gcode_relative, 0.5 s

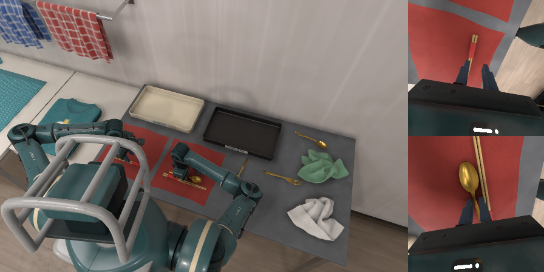R 395 -4 18, 0 -1 -100, -100 2 0, 15. L 366 242 102, 0 0 -100, -100 1 0, 28. Base. Camera -62 -287 1122, 52 21 -83, 34 -94 -3

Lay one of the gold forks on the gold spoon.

T1 G91 G1 X-0.2 Y-0.3 Z33.3
